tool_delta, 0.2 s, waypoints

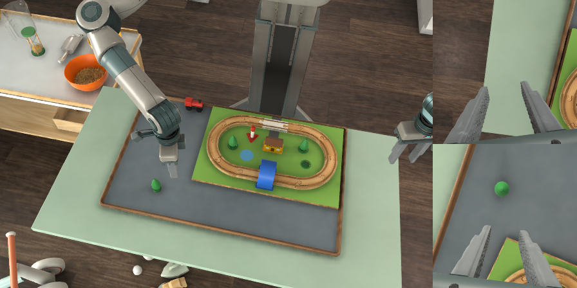R -138 1077 620, 1 100 0, -4 0 100, 46. L 560 1035 623, 0 100 0, -100 0 -8, 52. Base. Camera 1203, 0 84 55, 100 1 0

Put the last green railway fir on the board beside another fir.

R560487518500501500500 L500500500 B500500500
